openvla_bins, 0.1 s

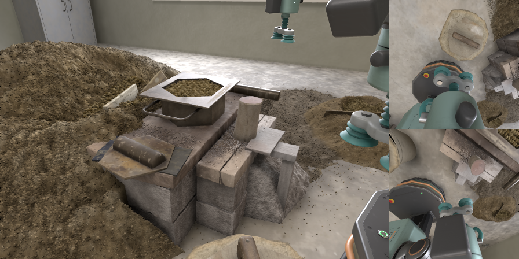R 213 -218 640, 1 88 48, -23 -46 86, 40. L 166 20 237, 1 88 48, -23 -46 86, 40. Camera 434, -1 -88 -48

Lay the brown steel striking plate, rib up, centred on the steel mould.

128 128 128 128 128 128 255 128 128 128 128 128 128 255
